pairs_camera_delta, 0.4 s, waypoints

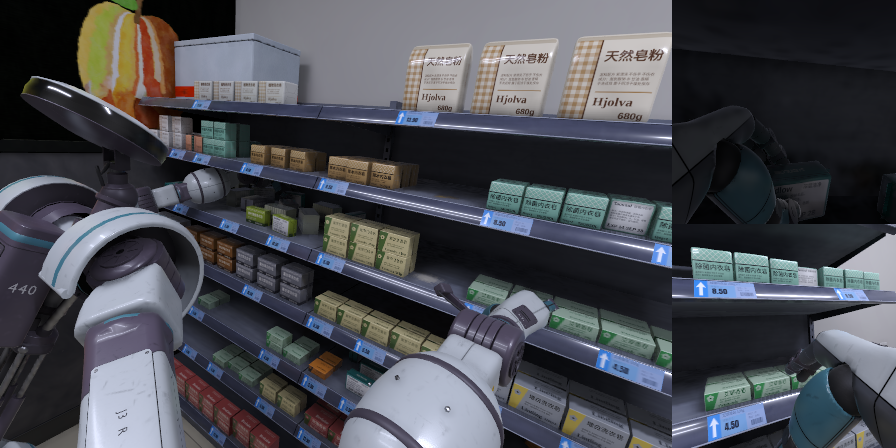R 336 197 688, 15 43 89, 90 -43 6, 119, tips 21 -14 152, 30 130 154, 6 130 155. L -212 -136 1657, 67 72 20, -40 57 -72, 34, tips 21 -32 153, 30 -89 154, 6 -84 154. Base. Camera 1501, 10 -96 -26

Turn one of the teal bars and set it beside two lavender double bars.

R: position x=+0 y=+0 z=+0 thumb thumb_x=+0 thumb_y=+0 thumb_z=+0 index index_x=+0 index_y=+0 index_z=+0 middle middle_x=+0 middle_y=+0 middle_z=+0 | L: position x=-57 y=-29 z=-41 rotation rx=+11.2 ry=-16.2 rz=-9.7 grip=-15 thumb thumb_x=+3 thumb_y=-24 thumb_z=-7 index index_x=+0 index_y=+14 index_z=-3 middle middle_x=+0 middle_y=+9 middle_z=-3 | base forward=+0 left=+0 turn_left=+0.0
